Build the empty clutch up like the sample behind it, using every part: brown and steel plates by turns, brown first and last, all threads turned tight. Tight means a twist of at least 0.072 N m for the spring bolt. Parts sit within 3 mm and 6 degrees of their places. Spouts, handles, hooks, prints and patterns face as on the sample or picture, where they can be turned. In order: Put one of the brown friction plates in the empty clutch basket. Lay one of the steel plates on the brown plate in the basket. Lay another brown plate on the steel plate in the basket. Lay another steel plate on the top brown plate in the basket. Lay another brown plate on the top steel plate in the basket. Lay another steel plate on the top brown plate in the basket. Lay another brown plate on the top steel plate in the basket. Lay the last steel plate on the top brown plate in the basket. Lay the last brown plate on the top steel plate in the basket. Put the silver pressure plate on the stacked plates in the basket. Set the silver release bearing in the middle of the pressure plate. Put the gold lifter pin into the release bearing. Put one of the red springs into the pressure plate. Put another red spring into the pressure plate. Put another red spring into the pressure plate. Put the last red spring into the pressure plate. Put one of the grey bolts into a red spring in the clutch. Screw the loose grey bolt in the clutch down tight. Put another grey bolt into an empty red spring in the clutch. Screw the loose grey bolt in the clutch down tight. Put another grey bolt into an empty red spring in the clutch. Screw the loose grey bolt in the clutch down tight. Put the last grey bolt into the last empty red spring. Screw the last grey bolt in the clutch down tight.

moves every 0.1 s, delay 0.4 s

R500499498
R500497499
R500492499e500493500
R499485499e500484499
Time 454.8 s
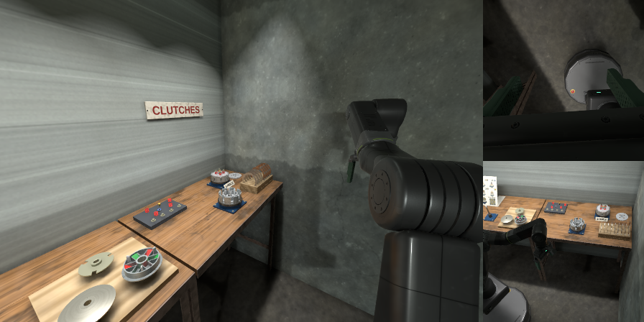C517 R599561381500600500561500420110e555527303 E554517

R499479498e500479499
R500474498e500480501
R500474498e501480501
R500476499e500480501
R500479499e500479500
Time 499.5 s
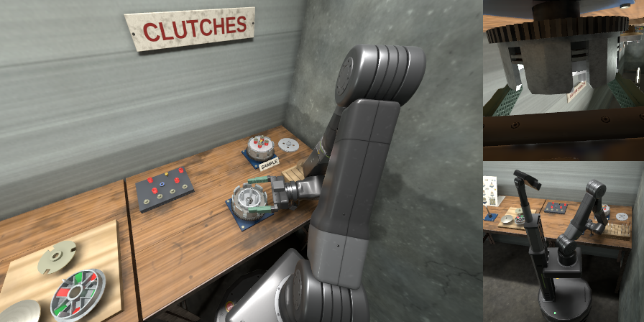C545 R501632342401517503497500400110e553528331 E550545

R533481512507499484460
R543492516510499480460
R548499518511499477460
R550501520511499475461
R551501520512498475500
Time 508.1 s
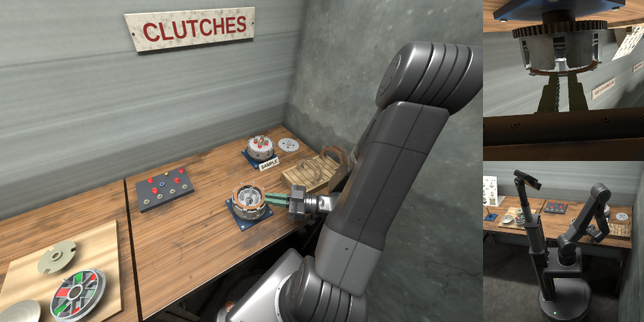C545 R515631338406518529471499404011e567526322 E550545

hold
hold
hold
hold
R501494500500499498500
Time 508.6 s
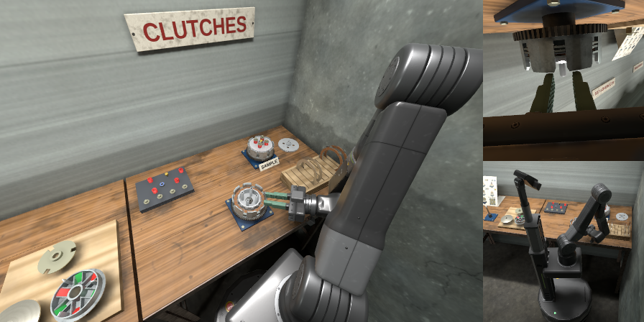C545 R515632338406518529471499404023e568527323 E550545

R502488502501498496540
R507485505502496490540
R512484509502494485540
R516486511502493480540
R518490513503492477540
R520491515503491476537
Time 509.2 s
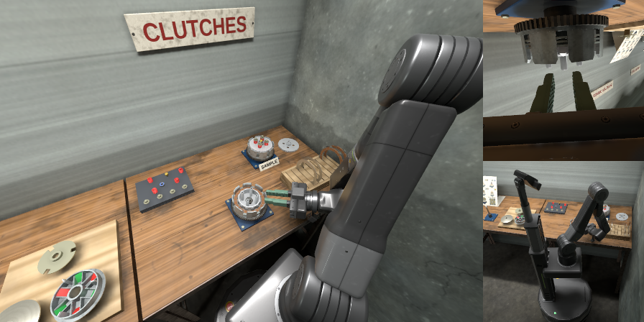C545 R516629339406522527473501404023e565523319 E550545

R521491516502491475500
R522492516503491475500
R522493516503491476500
R523495517503491476500
R524496518503491475500
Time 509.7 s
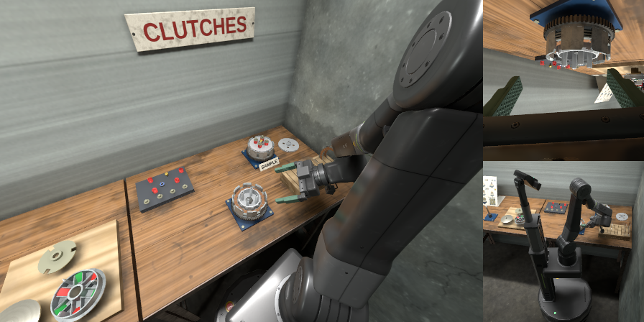C545 R526622347419557514491512401110e549510295 E550545

R525497518503491475500
R525498518503491476500
R526500518503491476500
R526502519503490475500
R526502519502490475500
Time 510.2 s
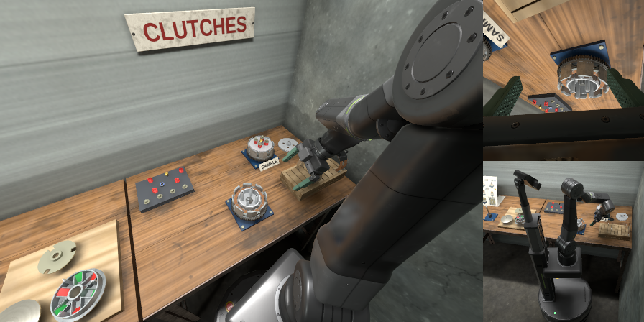C545 R539619356452588506515516402110e542508285 E550545

R526502519502491476500
R523504516503493480500
R518505512502494484500
R511505507501496490500
R505504503501498495500
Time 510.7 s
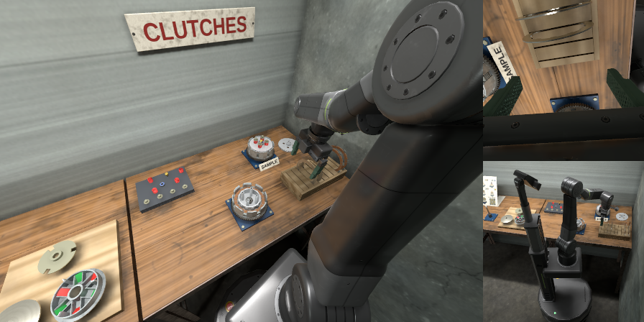C545 R553619367495600505538507408110e539508288 E550545

hold
R501501498
hold
hold
R501504499
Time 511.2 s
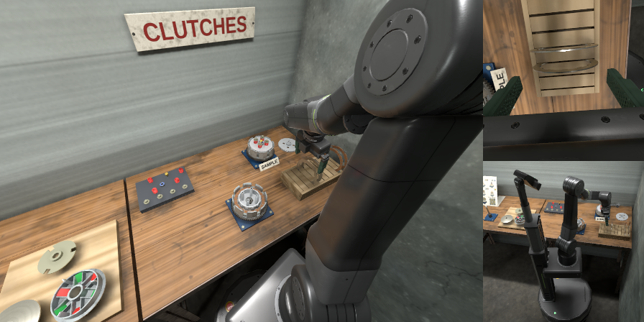C545 R560621372515598508546500411110e537509293 E550545

R501508499
R501515499
R501520498499500500500
R501521498
R501520499
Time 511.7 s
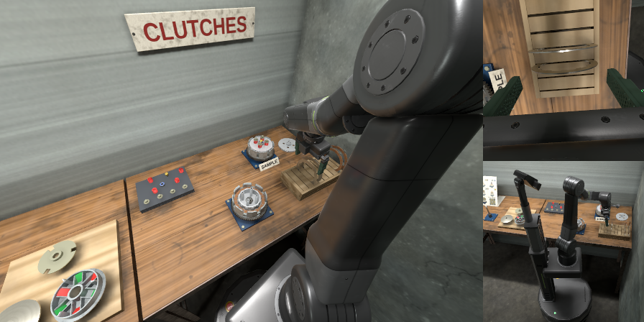C545 R560623372515598508546500411110e537510294 E550545

R501518499
R500516499
R500511499
R500507499
hold
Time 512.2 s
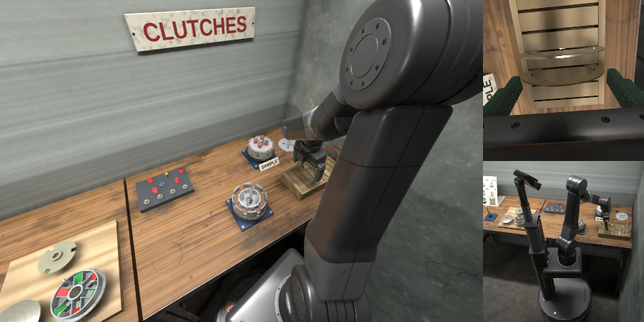C545 R561633371515599507546499411110e537512301 E550545

hold
R500499499500501500460
R500500499500501500460
R500500499500500500460
R501499499500500500460
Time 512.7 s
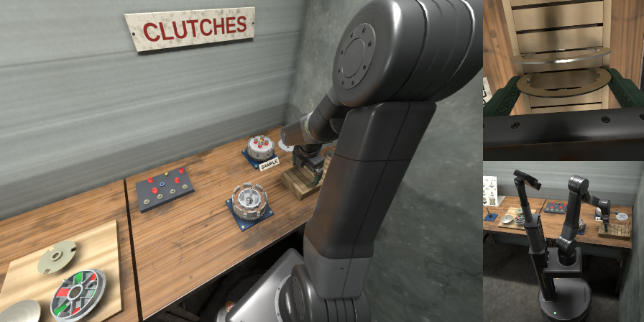C545 R561638371515599507546499411110e537513305 E550545

R501499499500500500490
R500499499500500500490
R500500499501500500490
hold
hold
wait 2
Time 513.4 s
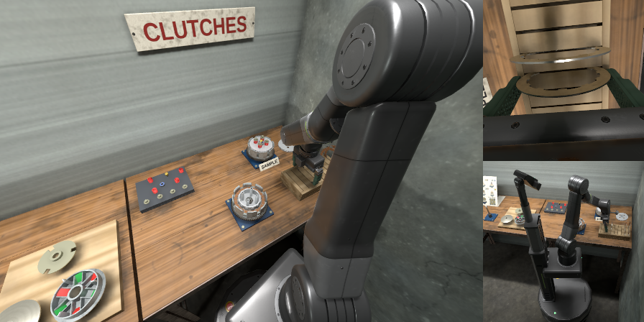C545 R561638371516599507546499411108e537513305 E550545

R501491499
R500481499
R500466499
R498455498499500501500
R494456495498501505500
R488466492498502509500
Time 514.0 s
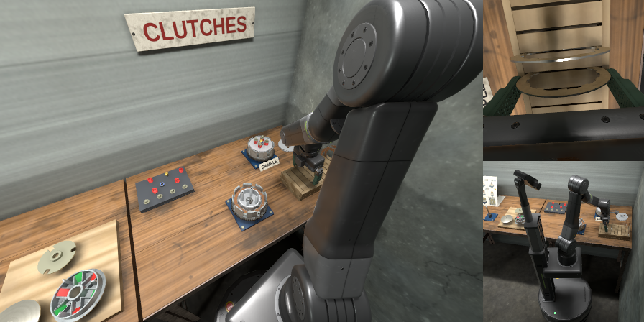C545 R561637371516598508546500411108e537513304 E550545

R480482489497504514500
R474495486495505519500
R470502484494506522500
R468505483494506524500
R467507482494506525500
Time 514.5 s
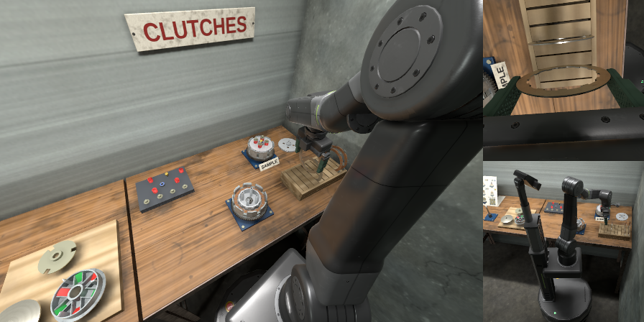C545 R558617370509599506544501410108e538509290 E550545

R467507483494506525500
R467506483494507524500
R468505483494507524500
R468504483494506525500
R468504483494506525500
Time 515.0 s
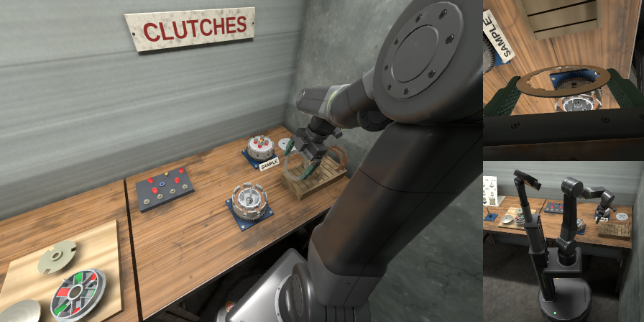C545 R541617362469595498532508406108e540508289 E550545

R469504483494507524500
R470504483494507524500
R470503484494506525500
R470503485494506524500
R473504485495506522500
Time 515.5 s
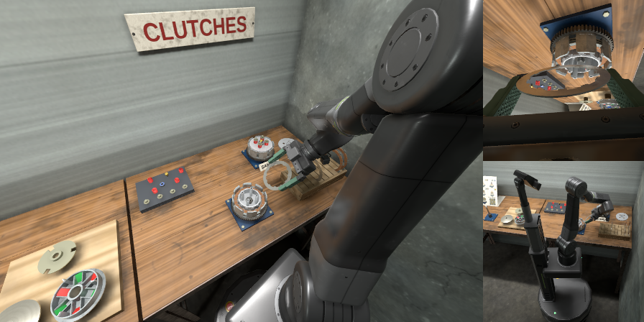C545 R523620353430571495516510402108e543510295 E550545

R477506486495506520500
R483510489496504515500
R489512493497502510500
R495510496498501505500
R498507497
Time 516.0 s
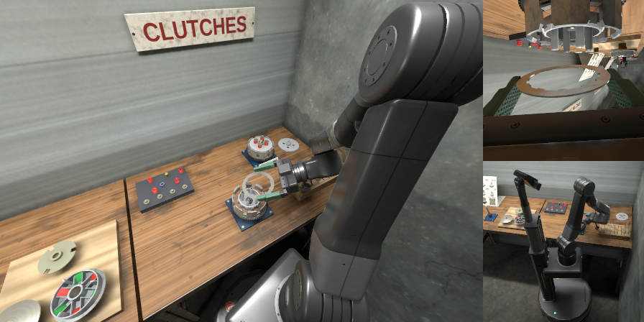C545 R506621346406534500501504400108e548515309 E550545

R500503498
hold
R500500499
hold
R500500499
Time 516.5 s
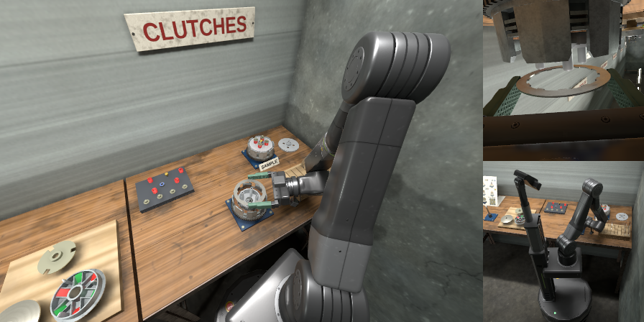C545 R501626343402518503497500400108e551523324 E550545

R501502499500500501500
R501505499500500502500
R501509499500500502500
R500511498500500502500
R500509499
R500505499500500500510
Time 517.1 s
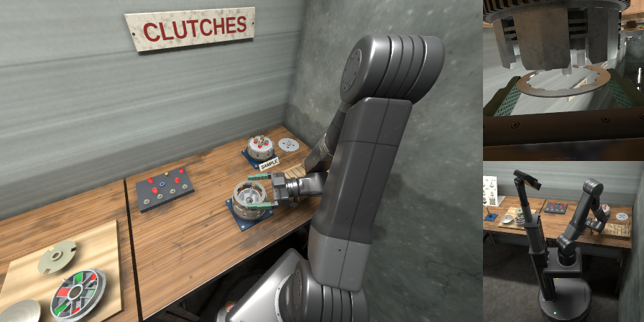C545 R501628343401517503497499400108e551524325 E550545

R500502499
hold
hold
hold
hold
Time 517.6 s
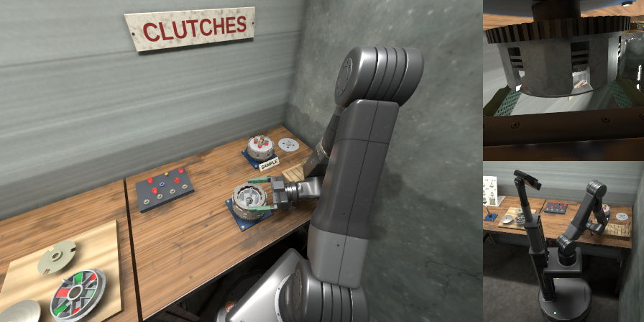C545 R501632342401515503497499400108e553529332 E550545

R500490498
R501480499501500500460
R506469500502500497460
R513463504503499494460
R525469508505499489460
R536482514508499483460
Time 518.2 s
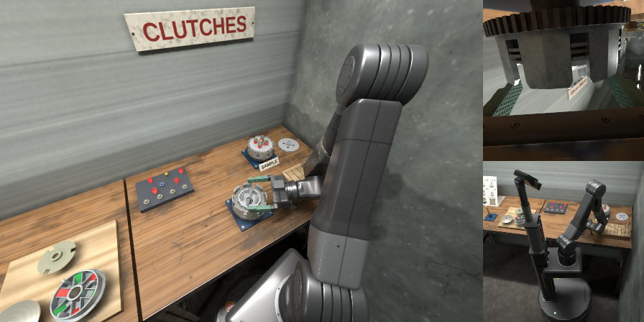C545 R501629342401515503497499400110e553528330 E550545

R546492518510499479460
R551498521511499477460
R554501522511499476472
R555502522512498475500
R555501522512498475500
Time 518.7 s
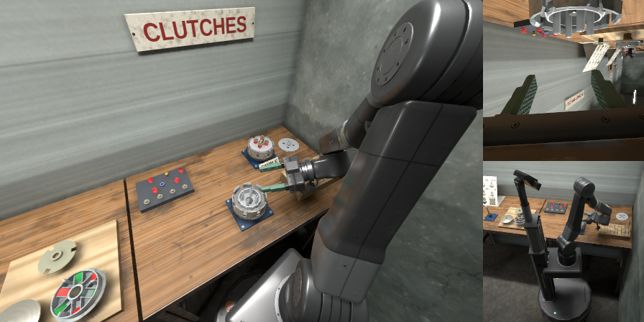C545 R514615347406535504499510400062e549513304 E550545

R555501522512499475500
R556500523512499475500
R557500523511499475500
R557499523511499475500
R557499523512498474500
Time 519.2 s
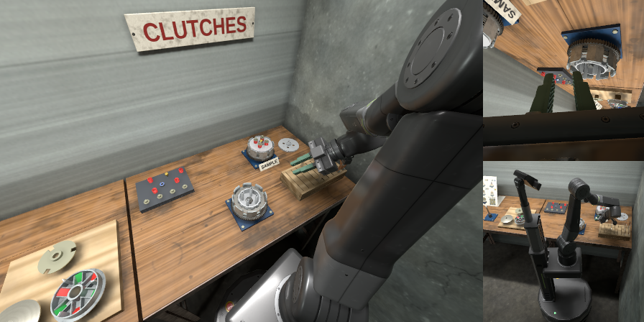C545 R544615359431571513511528405023e548510293 E550545

R557498523512498474500
R555498523511498475500
R547499521510499479500
R537502517508499483500
R523504511505499488500
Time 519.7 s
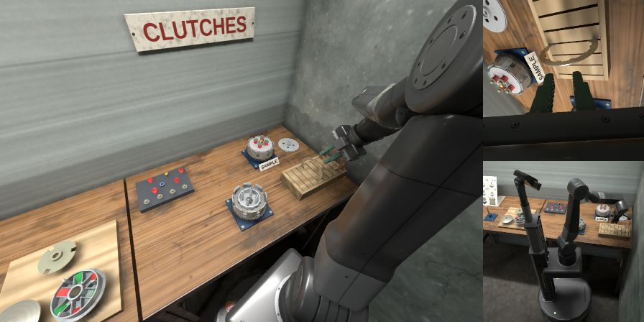C545 R575614371469591529529538412023e548509290 E550545

R511504506502500494500
R504503502501500498500
hold
hold
hold
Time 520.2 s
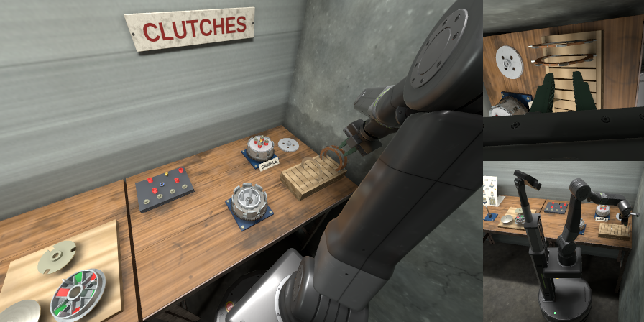C545 R595614380497591541542539418023e550510292 E550545

hold
R499502500
R498505501
R498510503500500499500
R497513504
R497512504
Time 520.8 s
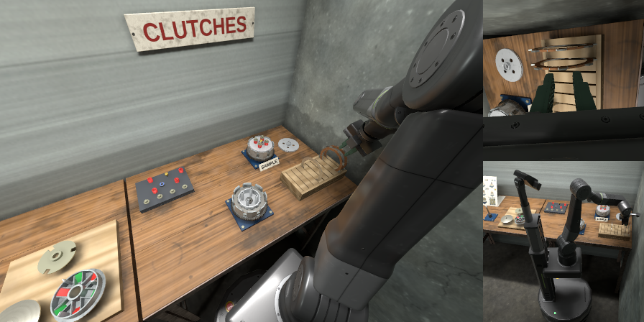C545 R595615380498591542543539418023e550510293 E550545

R498509503
R499506501
R499503500
R499501500
R499500499499501500500
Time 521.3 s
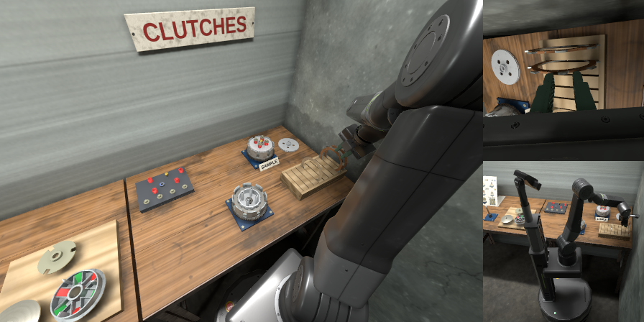C545 R594621382498591542543538418023e551511297 E550545

R500499499
R500499499500500500477
hold
hold
hold
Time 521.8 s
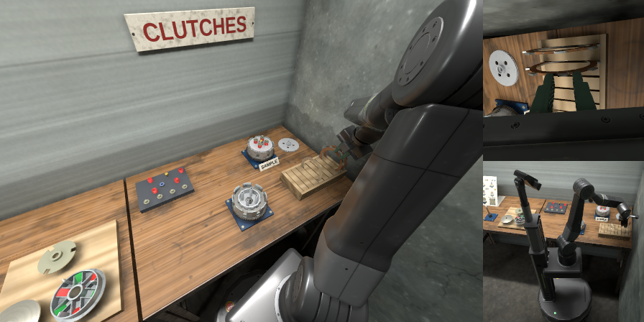C545 R594622383499591541542538418023e552512299 E550545

hold
hold
R500490499
R500478499
R500461499
R499448499
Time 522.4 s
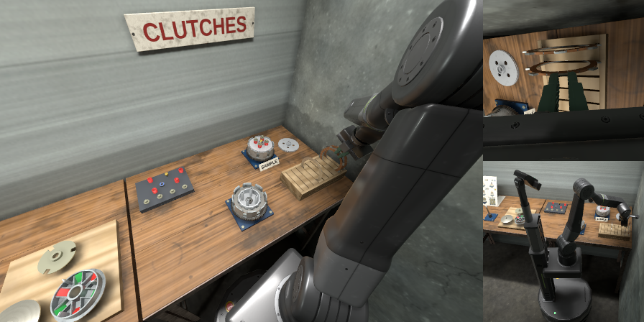C545 R594622383498591541542538418011e552512299 E550545

R497443497500500501500
R494447495499500503500
R485461490498502508500
R474478485496503513500
R463495478494503519500
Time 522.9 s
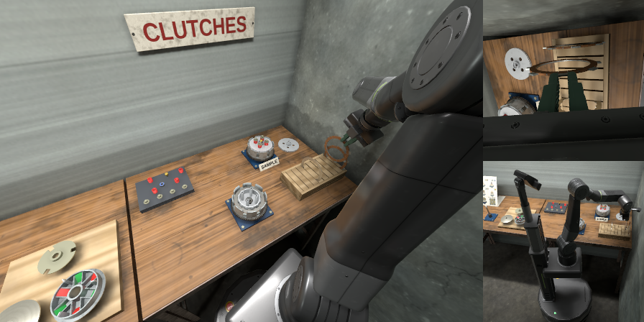C545 R594604383498591541542538418011e548509291 E550545

R456508473493504523500
R453515471493505525500
R451517471492505525500
R451518471492505526500
R453519472492505526500
